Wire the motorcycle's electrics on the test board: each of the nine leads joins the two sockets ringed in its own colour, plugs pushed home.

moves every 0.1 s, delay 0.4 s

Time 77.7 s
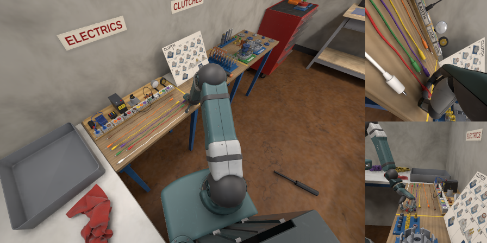C554 R518695430534590528443496582000t518535605i519557607m507544564e524575344

R488445491503513517500
R474447485504515522500t501510496i501490494
R459459480504515526500t501512495i501489493
R447476476503514530500t502514493i502487491
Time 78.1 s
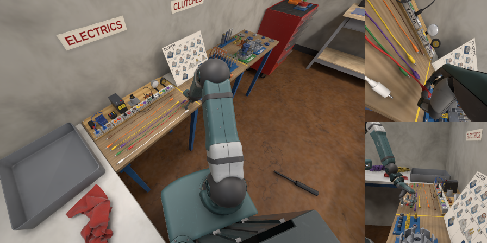C554 R517684430530591527447492584000t518535605i520556608m507545563e525568340

R439490474502513534500t502516492i503485490
R436498472501512536500t502517490i504483488
R435501472499510538500t502519489i504482487
R436502473497509539500
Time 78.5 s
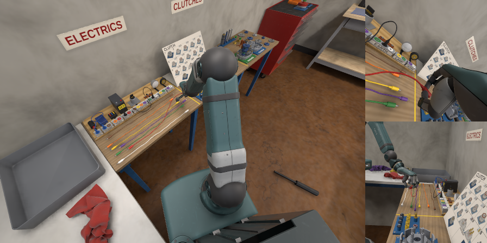C554 R502663423503596529473473592000t518536606i519556608m507545563e523554328

R435502473495507539500
R435502473493505539500
R434503474492502538500
R432505476490500536500
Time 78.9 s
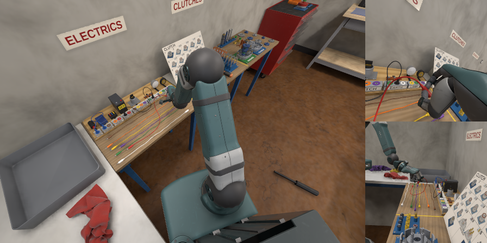C554 R473662412458584533506466594000t518536606i519556608m507545563e514552324

R434509483489499532500
R437513491490498527500
R444516499492498521500
R453517505494498514500
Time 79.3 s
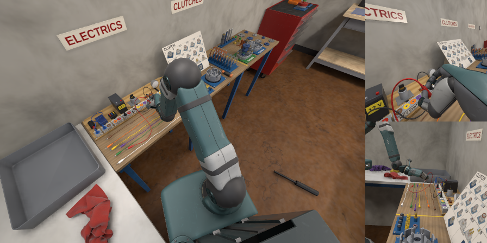C554 R444662401420552530527486595000t518536606i519557608m507545563e501560326

R464516508496498508500
R475513509
R485508507500499500500
R494503504
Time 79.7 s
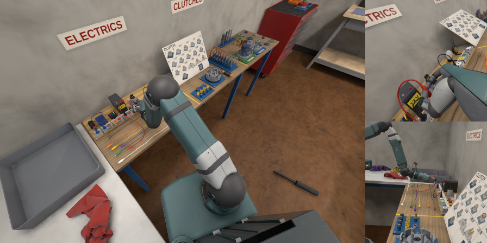C554 R418666398405523522525509597000t518537605i519557608m507545563e486574328

Rt501514492i503484489
Rt501510495i502488492m500501499
Rt501507497i502491494
Rm500500499
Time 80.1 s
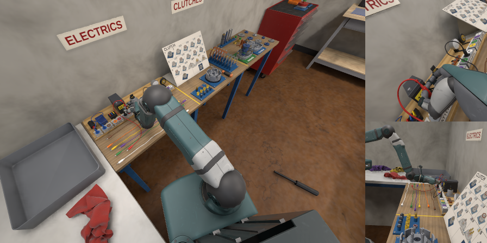C554 R407671401404519520522512597000t518537605i519557608m507545563e481584329

Rm500499500
hold
hold
hold
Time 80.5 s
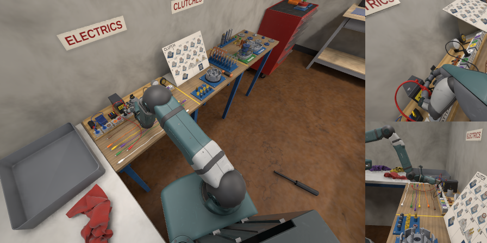C554 R407671401404519520522512597000t518536606i521557608m507546562e480584329

hold
hold
R502507500500500498500
R504514500501500497500
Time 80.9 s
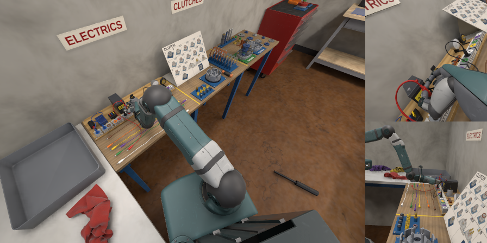C554 R408671401404519520522512597000t518536606i521557608m507545562e480584329

R503516500501500497500
R501514500501499497500t501509496i500490495m500500501
R500508500
hold
hold
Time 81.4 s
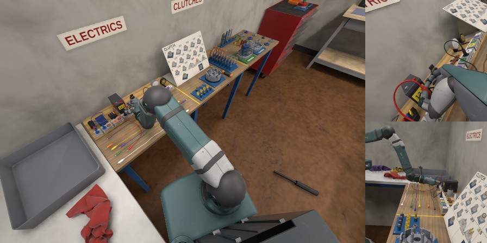C554 R408674401404521520522511597000t518536606i521556608m507545562e480586330

hold
hold
R500500500500500501500
R501501500
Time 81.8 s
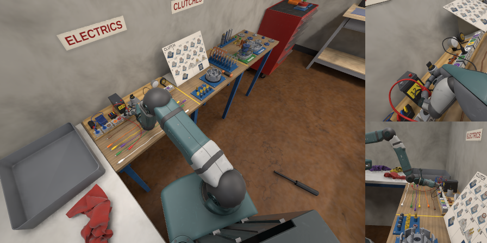C554 R409678401405524519522509597000t517536606i520556608m507545563e480588331

R501504500
R501506500499500499500
R501505500498499493500
R502502500497498487500
R502501499498498490500
hold
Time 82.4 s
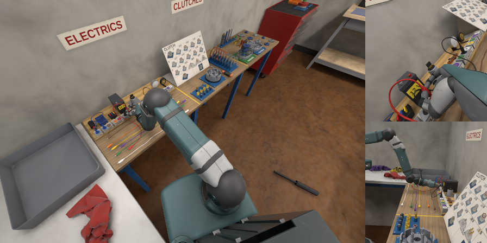C554 R409679401405523520522509597000t517536606i520556608m507545563e480589331

Rt502512494i501487492
Rt502514492i502485490
Rt503516491i502484489
Rt503518489i502482487
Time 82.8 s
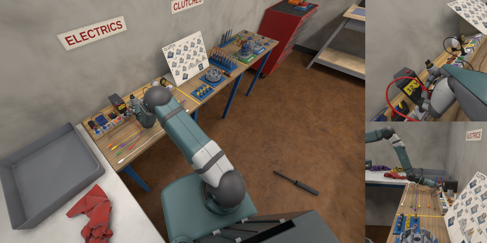C554 R409680401408535517521510597000t517536606i520557609m507545563e481585330

Rt504520488i504480486
Rt504521487i504479485
Rt505526481i506475479
R501502500t506528480i507473477
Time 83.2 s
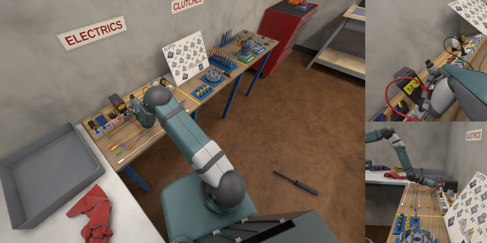C554 R409680401408536517521509597000t516536606i519557609m507545563e481585330

R501505500500500499500t506528479i506473476
R501509500502499499500
R501512500503499499500
R502514499503499499500
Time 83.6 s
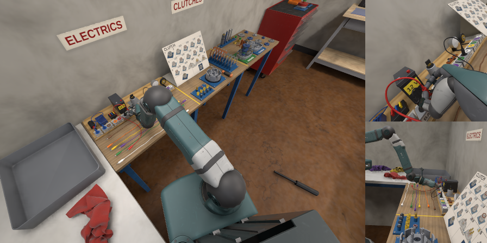C554 R409680401408536517521509597000t516536606i519557609m507545563e481585330

R502513499
R502514499501500499500
R502514499
hold
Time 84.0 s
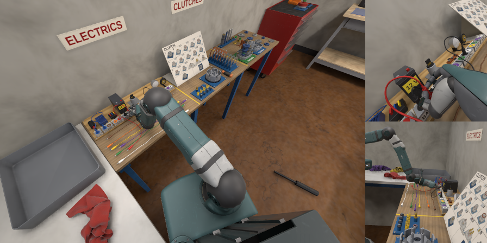C554 R409682401408536517521506598000t517537606i519557609m507545563e480588331

R502511499
R502506499496501499500
R502504499496501500500
R502504499
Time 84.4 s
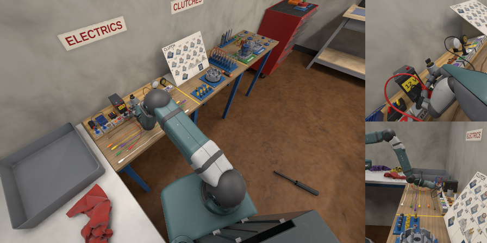C554 R409683402408535518520503598000t519537606i519557609m507545563e479590332

hold
hold
R502502499t503526481i505474478
R502499499t501516491i503484488m500499504
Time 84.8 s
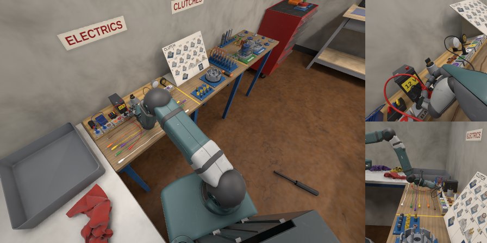C554 R409683401408536517520505598000t519537606i519557609m506545563e480588332

R505489499t500501498i500499496m500497506
R511478497499501500500t500494502i499506499m500498509
R520465492500501498500t501493501i499507498m500499508
R527463483502499493500t500494500m500501505
R525470468504495485500t500498499i500503500
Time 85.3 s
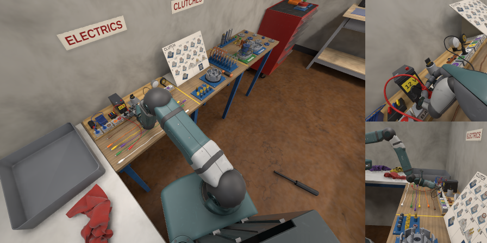C554 R410683401408536517520506598000t518537606i519557609m507544565e480588331

R521478452505489478500m500501501
R517486442506484474500i500499500
R513493439506481472500
R509499440507478471500
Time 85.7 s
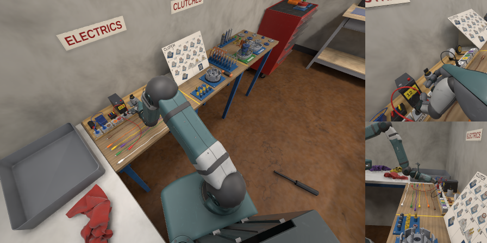C554 R418670396411543517520503598008t518530607i518564608m507543573e485574327

R508503441507476473500
R507511444506477476500
R506519451505479480500
R503526464504483485500
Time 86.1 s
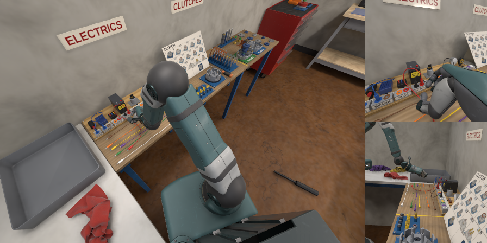C554 R427666371432573504495491599008t518531606i518563608m507543574e492555314

R501529475502488489500
R500526485501493494500
R500521492500497498500
R500512496
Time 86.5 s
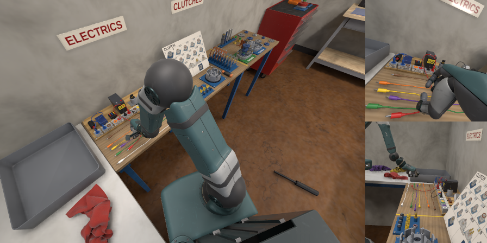C554 R431672349460591494461489591008t518531606i518563608m507543574e493548305

hold
hold
hold
hold
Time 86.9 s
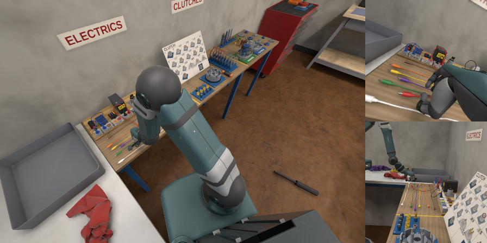C554 R432683344468594492452491587008t518531606i518563608m507543574e488553307

R492509496500498500500
R484517493500496500500
R482522492500496500500
R485522493500497500500
R491520495
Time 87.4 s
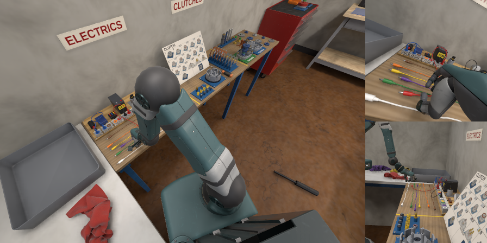C554 R432683343468594491452491587008t518531606i518563608m507543574e487553307

R496516498500499500500
R499509499
R500502500
hold
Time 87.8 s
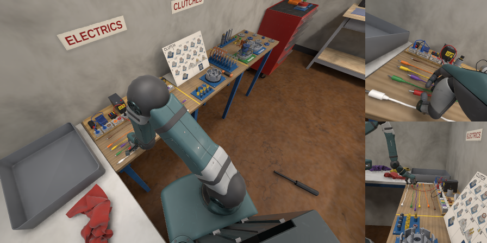C554 R425691340468594490447492585008t518531606i518563608m507543574e480561309

hold
Rt500500501
Rt499504501i500495500
Rt500504501
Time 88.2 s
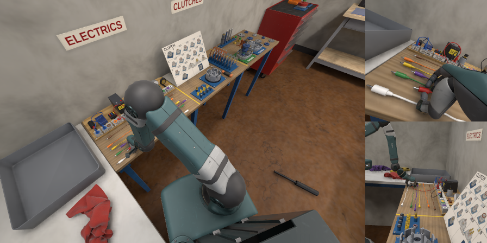C554 R424695340468594489447492584007t518531606i518563607m507543574e477564310

hold
Rt500503500i501495500
Rt500498500i500499500
Rt500506496i501492496m500500499
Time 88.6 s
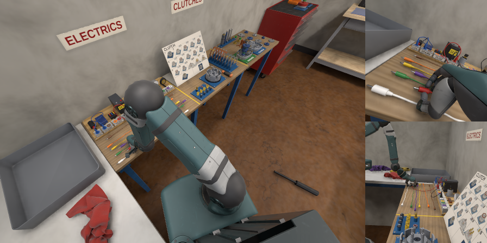C554 R424695340469594489447492584007t518531606i518563608m507543574e477564310

Rt501514492i503485491m500500497
Rt502520488i504481488
Rm500500497
Rt502519489m500500497
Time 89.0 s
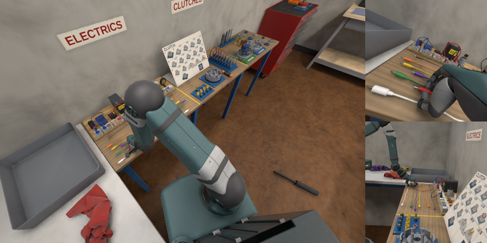C554 R424695340468594489447491584002t518534606i518559608m507543574e477564310

Ri504482488m500500497
R500501499500500500500m500500497
Rt502519488m500500497
hold
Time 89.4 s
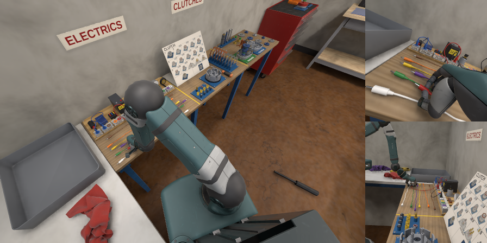C554 R424695340468594490447491584000t518536605i519557607m507543571e477564310

Ri504481487m500500497
hold
hold
R501499500m500501498
